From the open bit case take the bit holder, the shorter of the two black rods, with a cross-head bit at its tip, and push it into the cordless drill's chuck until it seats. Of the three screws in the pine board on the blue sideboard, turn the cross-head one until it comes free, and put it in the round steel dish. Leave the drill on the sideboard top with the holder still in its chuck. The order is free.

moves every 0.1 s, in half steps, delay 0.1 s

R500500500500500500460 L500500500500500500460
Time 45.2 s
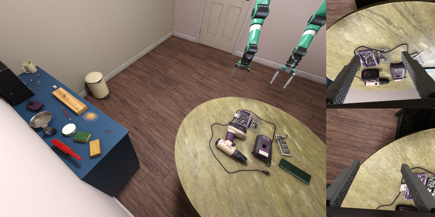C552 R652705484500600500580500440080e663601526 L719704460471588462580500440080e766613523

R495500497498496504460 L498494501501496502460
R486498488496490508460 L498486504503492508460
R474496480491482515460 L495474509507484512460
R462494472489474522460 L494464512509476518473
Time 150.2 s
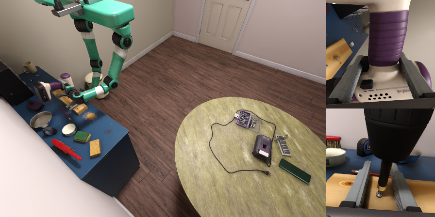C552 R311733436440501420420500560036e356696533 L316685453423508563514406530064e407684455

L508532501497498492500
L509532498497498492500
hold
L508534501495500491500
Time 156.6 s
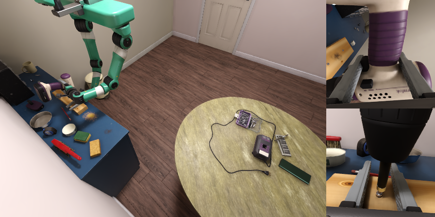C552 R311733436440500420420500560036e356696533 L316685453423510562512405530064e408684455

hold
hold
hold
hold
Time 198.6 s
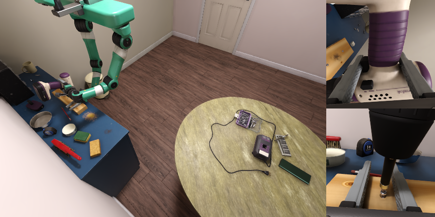C552 R311733436440500420420500560036e356696533 L314684454422510562512406531065e407683455

hold
hold
hold
hold
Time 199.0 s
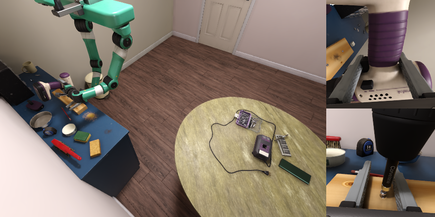C552 R311733436440500420420500560036e356696532 L314684454422510562513406531064e407683455

hold
hold
L508532504498500494500
hold
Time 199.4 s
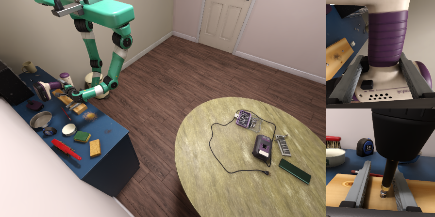C552 R311733436440500420420500560036e356696533 L314684454422510562513406531064e407683455

hold
hold
hold
hold
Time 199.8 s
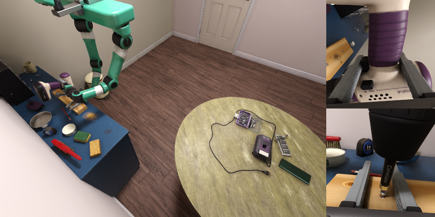C552 R311733436440500420420500560036e356696533 L315684454422510562513406531065e407684455

hold
hold
hold
hold
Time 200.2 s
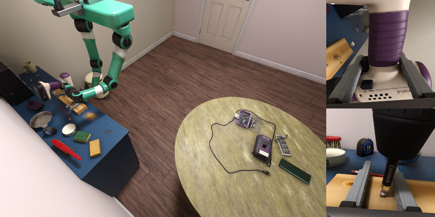C552 R311733436440500420420500560036e356696533 L315684454423510562513406531065e407683455

hold
hold
hold
hold
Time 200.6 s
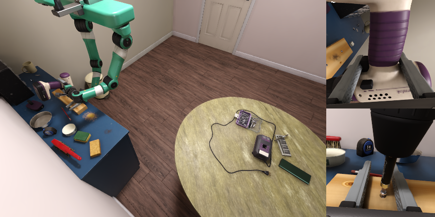C552 R311733436440500420420500560036e356696533 L315684454423510562513406531065e407683455

hold
hold
hold
hold
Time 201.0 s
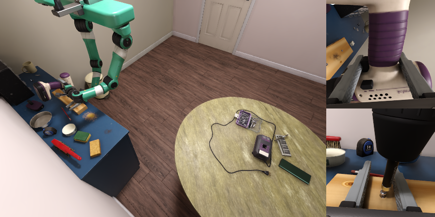C552 R311733436440500420420500560036e356696533 L315684454423510562513406530064e407683455

hold
hold
hold
hold
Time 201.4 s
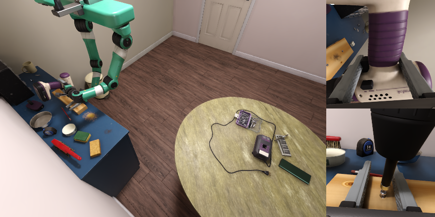C552 R311733436440500420420500560036e356696533 L315684454422510562513406531064e407683455

hold
hold
L505532503
hold
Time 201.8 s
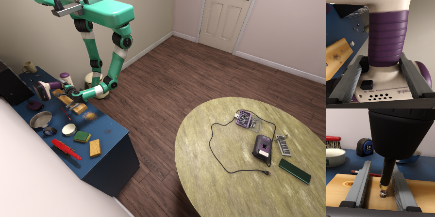C552 R311733436440500420420500560036e356696533 L314684454423510563513406530065e407683455

hold
hold
hold
hold
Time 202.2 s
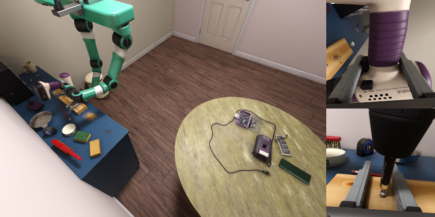C552 R311733436440500420420500560036e356696533 L314684454423510562513406531064e407683455

hold
hold
hold
hold
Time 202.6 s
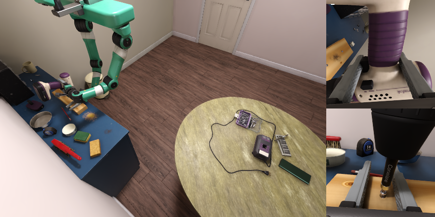C552 R311733436440500420420500560036e356696533 L314684454423510562513406531065e407683455

hold
hold
hold
hold
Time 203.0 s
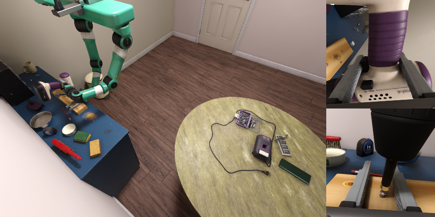C552 R311733436440500420420500560036e356696533 L314684454422510562513406531065e407683455

hold
hold
hold
hold
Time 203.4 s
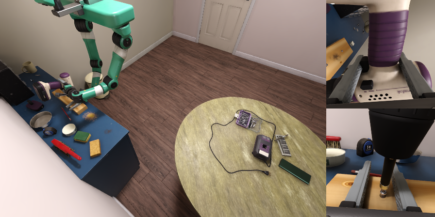C552 R311733436440500420420500560036e356696533 L314684454423510563513406531065e407683455

hold
hold
hold
hold
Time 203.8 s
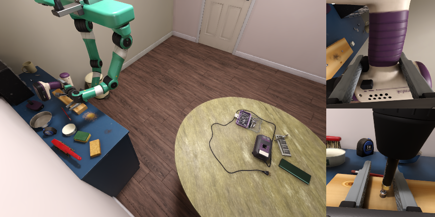C552 R311733436440500420420500560036e356696533 L314684454423510562512406531065e407683455

hold
hold
hold
hold
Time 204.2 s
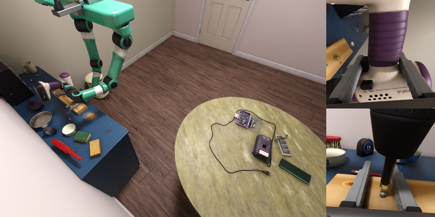C552 R311733436440500420420500560036e356696533 L314684454423510563513406530065e407683455

hold
hold
hold
hold
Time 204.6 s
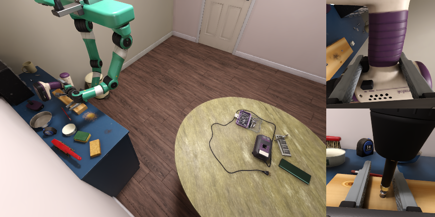C552 R311733436440500420420500560036e356696533 L314684454422510562513406531065e407683455

hold
hold
hold
hold
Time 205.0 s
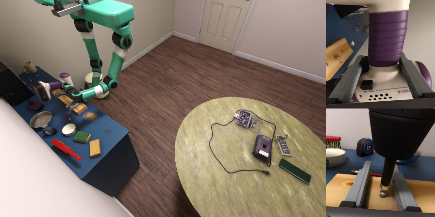C552 R311733436440500420420500560036e356696533 L314684454423510562513406531065e407683455

hold
hold
hold
hold
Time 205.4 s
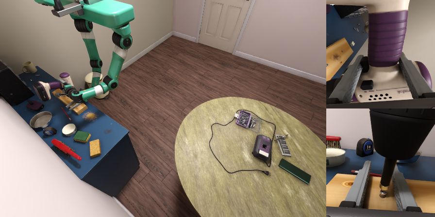C552 R311733436440500420420500560036e356696533 L314684454423510562513406531065e407683455

hold
hold
hold
hold
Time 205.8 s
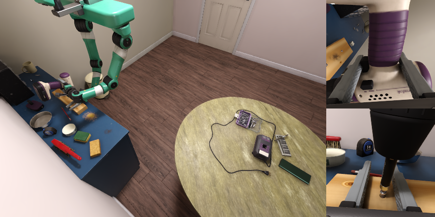C552 R311733436440500420420500560036e356696533 L314684454423510563513406530064e407683455

hold
hold
hold
hold
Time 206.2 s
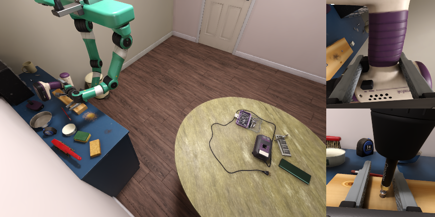C552 R311733436440500420420500560036e356696533 L314684454423510562513406531065e407683455

L504530502
hold
L505532503
hold
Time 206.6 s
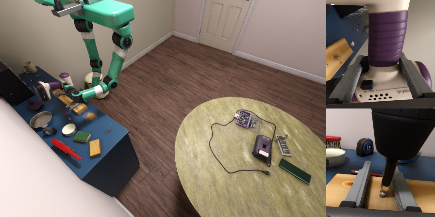C552 R311733436440500420420500560036e356696533 L314684454423510562513406531065e407683455

hold
hold
hold
hold
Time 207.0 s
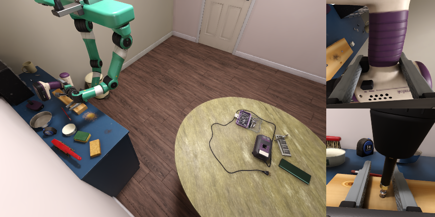C552 R311733436440500420420500560036e356696533 L314684454423510563513406531064e407683455

hold
hold
hold
hold
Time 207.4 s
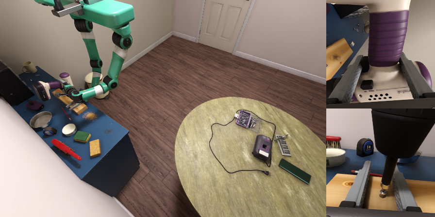C552 R311733436440500420420500560036e356696533 L314684454423510563512406530065e407683455

hold
hold
hold
hold
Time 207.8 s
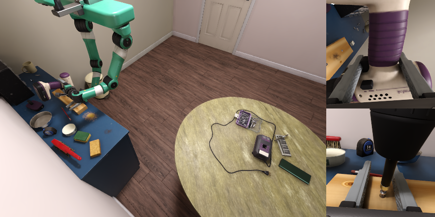C552 R311733436440500420420500560036e356696533 L314684454423510563513406530065e407683455

hold
hold
hold
hold
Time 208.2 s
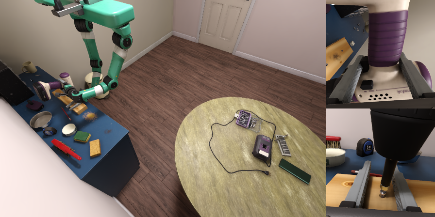C552 R311733436440500420420500560036e356696533 L314684454423510563513406531065e407683455

hold
hold
hold
hold
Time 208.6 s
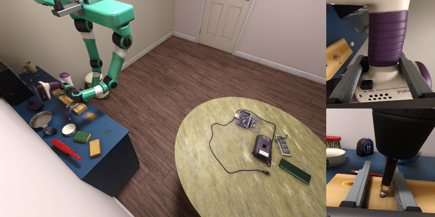C552 R311733436440500420420500560036e356696533 L314684454423510563513406530064e407683455

hold
hold
hold
hold
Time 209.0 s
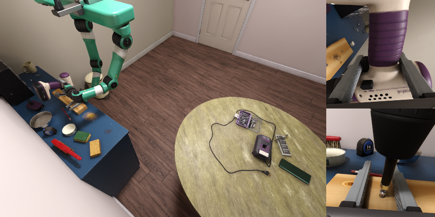C552 R311733436440500420420500560036e356696533 L314684454423510563512406530065e407683455

hold
hold
hold
hold
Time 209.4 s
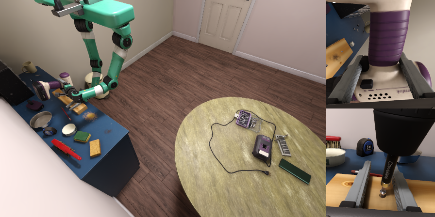C552 R311733436440500420420500560036e356696533 L314684454423510562512406531064e407683455

hold
hold
hold
hold
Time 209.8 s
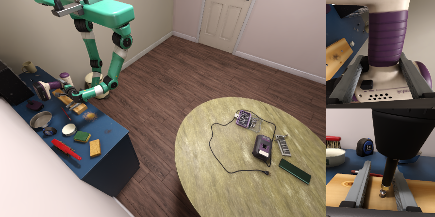C552 R311733436440500420420500560036e356696533 L314684454423510562513406531064e407683455

hold
hold
hold
hold
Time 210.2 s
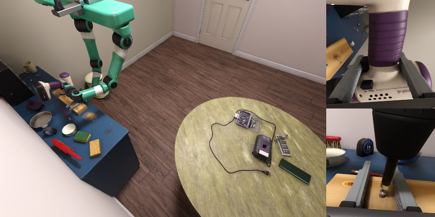C552 R311733436440500420420500560036e356696533 L314684454423510563512406531064e407683455

hold
hold
hold
hold
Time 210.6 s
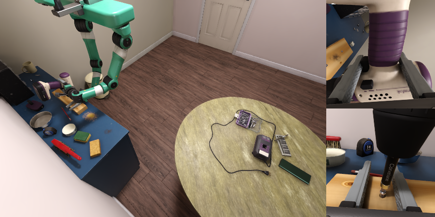C552 R311733436440500420420500560036e356696533 L314684454423510562512406531064e407683455

hold
hold
hold
hold
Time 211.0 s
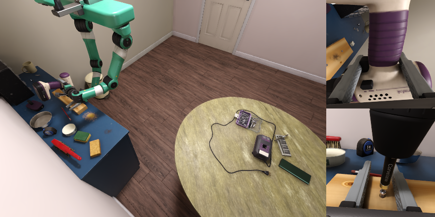C552 R311733436440500420420500560036e356696533 L314684454423510563512405530064e407683455

hold
hold
hold
hold
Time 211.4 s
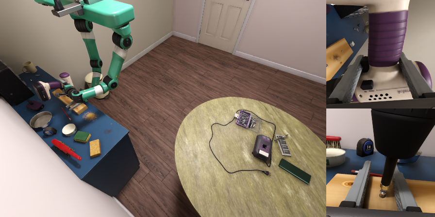C552 R311733436440500420420500560036e356696533 L314684454423510562513406531064e407683455

hold
hold
hold
hold
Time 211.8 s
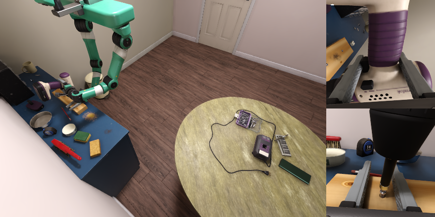C552 R311733436440500420420500560036e356696533 L314684454423510563512406531065e407683455

hold
hold
hold
hold
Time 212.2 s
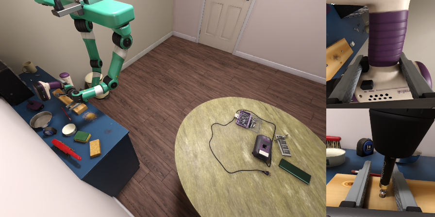C552 R311733436440500420420500560036e356696533 L314684454423510563513406531065e407683455

hold
hold
hold
hold
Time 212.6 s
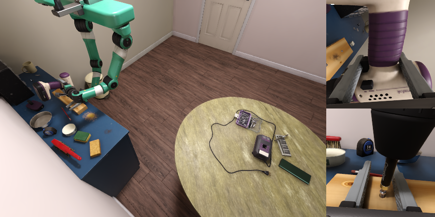C552 R311733436440500420420500560036e356696533 L314684454423510563513406531064e407683455

hold
hold
hold
hold
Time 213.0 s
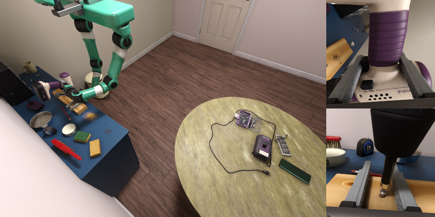C552 R311733436440500420420500560036e356696533 L314684454423510563512406530065e407683455

hold
hold
hold
hold
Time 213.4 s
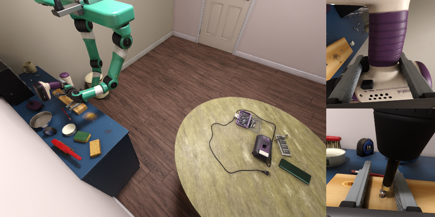C552 R311733436440501420420500560036e356696533 L314684454423510562513406531065e407683455

hold
hold
hold
hold
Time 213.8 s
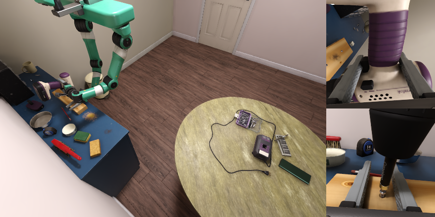C552 R311733436440500420420500560036e356696533 L314684454423509563513406530065e407683455

hold
hold
L507532502
hold
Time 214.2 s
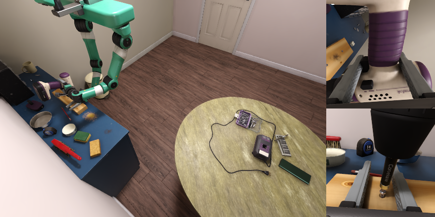C552 R311733436440500420420500560036e356696533 L314684454423510563512406531064e407683455

hold
L507532502
hold
hold
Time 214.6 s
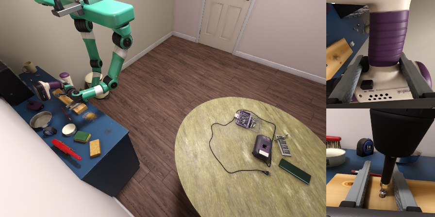C552 R311733436440500420420500560036e356696533 L314684454423510563512406531064e407683455

hold
hold
hold
hold
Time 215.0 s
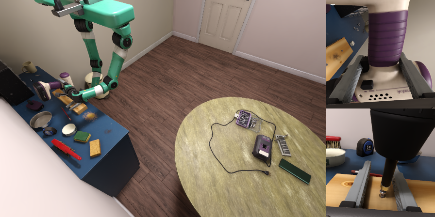C552 R311733436440500420420500560036e356696533 L314684454423510562513406531065e407683455

hold
hold
hold
hold
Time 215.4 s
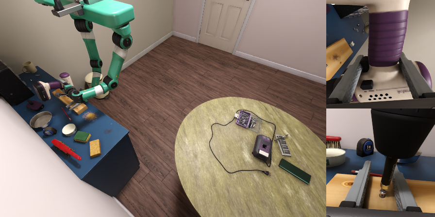C552 R311733436440500420420500560036e356696533 L314684454422510562513406531064e407683455

hold
hold
hold
hold
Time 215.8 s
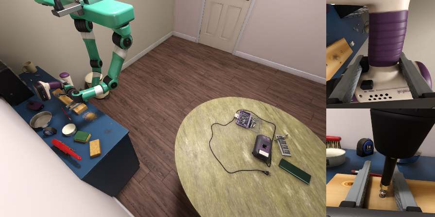C552 R311733436440500420420500560036e356696533 L314684454423510563513406530064e407683455

hold
hold
hold
hold
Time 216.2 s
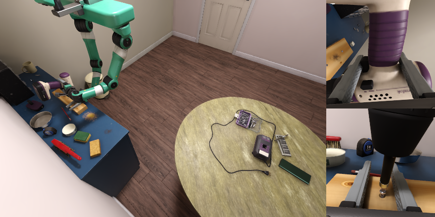C552 R311733436440500420420500560036e356696533 L314684454423510563513406530065e407683455

hold
hold
hold
hold
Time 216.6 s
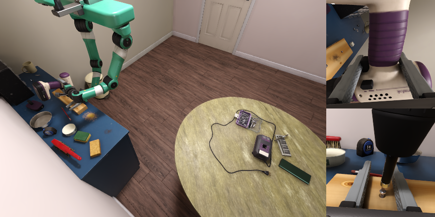C552 R311733436440501420420500560036e356696533 L314684454423510562513406531065e407683455

hold
hold
hold
hold
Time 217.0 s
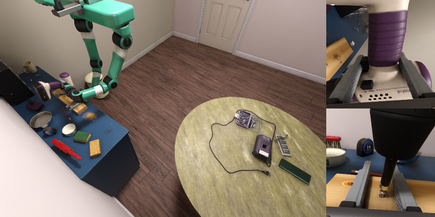C552 R311733436440500420420500560036e356696533 L314684454423510563513406530064e407683455

L507532502
hold
hold
hold
